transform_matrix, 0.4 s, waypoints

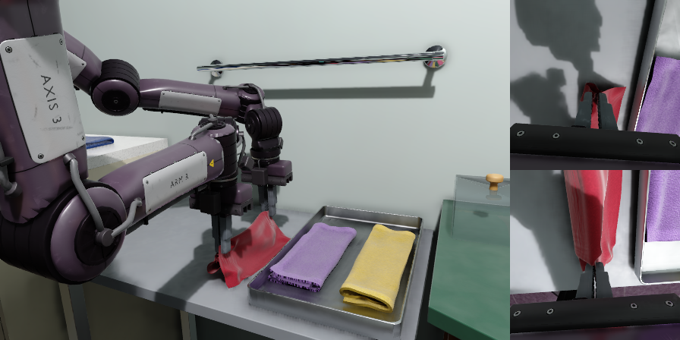R 396 2 791, -3 -1 -100, 40 -92 0, 3. L 586 90 789, 5 2 -100, 40 -91 0, 8. Base. Camera 41 -560 1104, 60 76 -25, 78 -62 -4
right matrix: 0.914 0.403 -0.034 0.396 0.403 -0.915 -0.014 0.002 -0.037 -0.001 -0.999 0.791; gripper: 0.003
left matrix: 0.914 0.404 0.045 0.586 0.403 -0.915 0.021 0.090 0.050 -0.001 -0.999 0.789; gripper: 0.008
base: 0.000 0.000 0.000

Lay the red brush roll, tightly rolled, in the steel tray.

right matrix: 0.916 0.399 -0.030 0.396 0.399 -0.917 -0.011 0.002 -0.032 -0.002 -0.999 0.789; gripper: 0.000
left matrix: 0.914 0.404 0.047 0.586 0.403 -0.915 0.022 0.089 0.052 -0.001 -0.999 0.785; gripper: 0.007
